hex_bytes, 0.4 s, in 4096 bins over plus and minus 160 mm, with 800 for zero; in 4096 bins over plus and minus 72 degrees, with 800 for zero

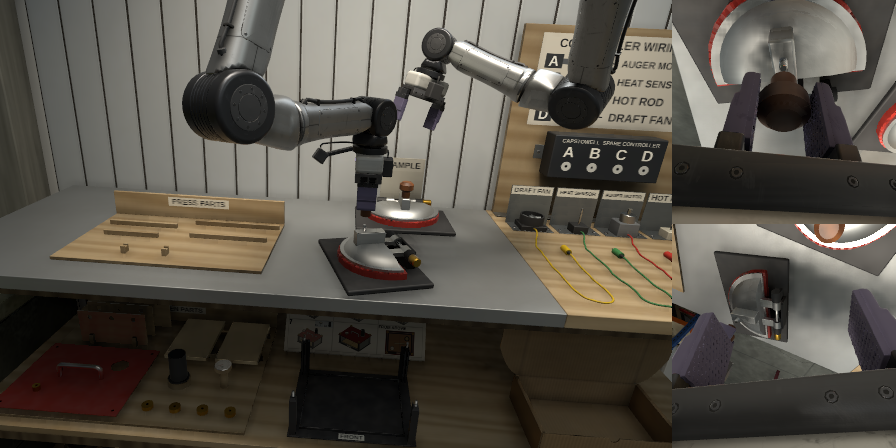R 197 143 1122, -26 96 -4, 87 26 42, 94. L 76 284 893, 0 100 0, 6 0 100, 36. Base. Camera 433, 2 35 94, 100 -5 0

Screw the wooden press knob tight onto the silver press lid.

8008008008008008000008097F3932800800800FCE800800800
